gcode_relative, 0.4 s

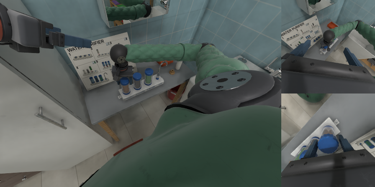R 516 -235 137, 0 0 -100, 61 79 0, 67. L 463 -75 504, 30 -75 -59, -93 -38 0, 110. Camera 117 -45 665, 43 -34 -83, -62 -79 0

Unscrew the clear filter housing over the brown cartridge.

T1 G91 G1 X0.3 Y-0.4 Z0.1 A0.0 B0.2 C-13.2 S67.1
